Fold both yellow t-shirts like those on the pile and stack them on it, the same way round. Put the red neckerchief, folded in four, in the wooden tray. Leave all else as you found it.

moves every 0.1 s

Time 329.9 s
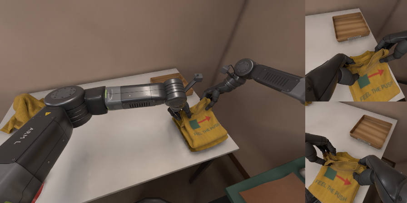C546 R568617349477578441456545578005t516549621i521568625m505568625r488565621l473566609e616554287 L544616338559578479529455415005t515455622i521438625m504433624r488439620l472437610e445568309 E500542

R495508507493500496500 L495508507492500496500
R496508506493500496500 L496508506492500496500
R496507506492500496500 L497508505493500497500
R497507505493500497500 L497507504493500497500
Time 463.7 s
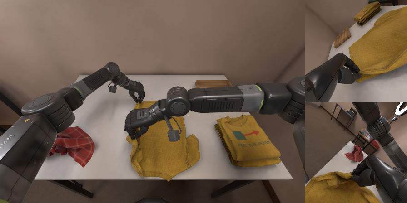C546 R487610310477597499403477496000t514538625i521549625m504547625r488547622l472549609e597555301 L484630376507600501401507493000t515461625i521446626m506448627r487453622l472451609e431572306 E500542

R517502500500498507500
R520503500499498509500 L504500499500501498500
R521505499499497510500 L504500498
R520507500499497510500 L504500499500501498500
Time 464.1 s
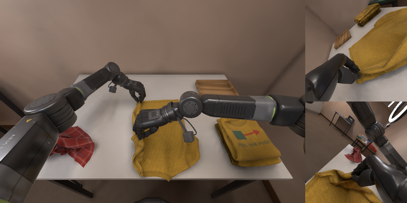C547 R494611310466594497406466493000t514538625i521549625m504547625r488547622l472549609e606564294 L485631376510600500401510494000t515461625i521446626m506448627r487453622l472451609e432573306 E500542

R520508500500498509500 L502500499
R519510500499498508500 L502501499500501498500
R518511500499498507500 L502501499
R517513500499498507500 L503500500500501498500
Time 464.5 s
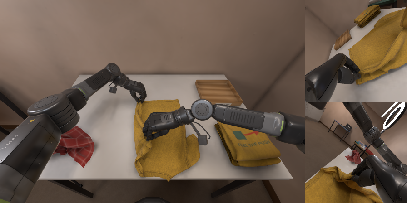C547 R501615310456589495411455491000t514538625i521549625m504547625r488547622l472549609e613575286 L486631376512599500401512495000t515461625i521446626m506448627r487453622l472451609e434573306 E500542

R517515501500498507500 L503500500
R515516500499498506500 L503501499500501498500
R513516500499499506500e504515486 L503502498
R511516500499499505500 L502502499501500498500
